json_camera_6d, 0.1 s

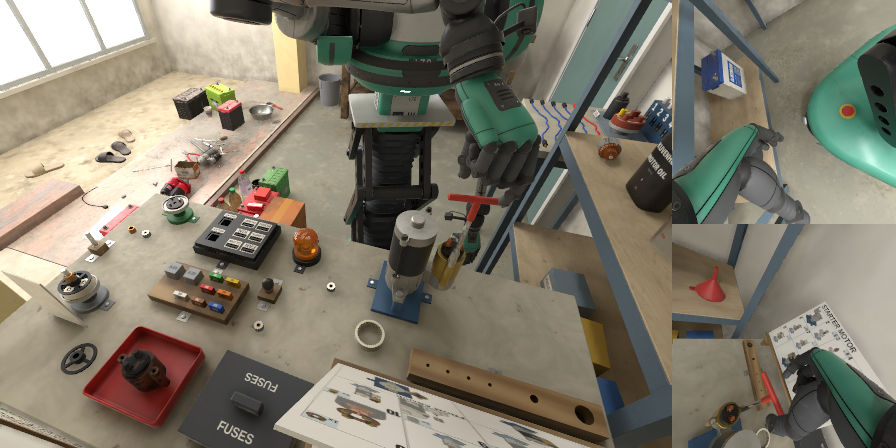R 205 -56 429, -1 72 69, 46 62 -64, 37, tips 15 11 124, 15 82 125, 6 44 74, -10 40 66, -21 39 59. L 497 101 1281, -3 30 95, -5 -95 30, 96, tips 15 12 123, 21 -106 124, 4 -106 125, -13 -107 122, -28 -104 102. Base. Camera 1447, 1 -72 -70
{"right": {"position": [0.205, -0.056, 0.429], "rotation": [0.889, -0.312, 0.335, 0.458, 0.615, -0.642], "gripper": 0.037, "thumb": [0.015, 0.011, 0.124], "index": [0.015, 0.082, 0.125], "middle": [0.006, 0.044, 0.074], "ring": [-0.010, 0.040, 0.066], "little": [-0.021, 0.039, 0.059]}, "left": {"position": [0.497, 0.101, 1.281], "rotation": [-0.999, 0.035, -0.042, -0.046, -0.954, 0.297], "gripper": 0.096, "thumb": [0.015, 0.012, 0.123], "index": [0.021, -0.106, 0.124], "middle": [0.004, -0.106, 0.125], "ring": [-0.013, -0.107, 0.122], "little": [-0.028, -0.104, 0.102]}, "base": [0.000, 0.000, 0.000]}

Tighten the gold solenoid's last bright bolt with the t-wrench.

{"right": {"position": [0.204, -0.055, 0.429], "rotation": [0.807, -0.405, 0.430, 0.591, 0.559, -0.581], "gripper": 0.037, "thumb": [0.015, 0.011, 0.124], "index": [0.015, 0.082, 0.125], "middle": [0.006, 0.044, 0.074], "ring": [-0.010, 0.040, 0.066], "little": [-0.021, 0.039, 0.059]}, "left": {"position": [0.497, 0.101, 1.281], "rotation": [-0.999, 0.034, -0.042, -0.045, -0.954, 0.297], "gripper": 0.096, "thumb": [0.015, 0.012, 0.123], "index": [0.021, -0.106, 0.124], "middle": [0.004, -0.106, 0.125], "ring": [-0.013, -0.107, 0.122], "little": [-0.028, -0.104, 0.102]}, "base": [0.000, 0.000, 0.000]}
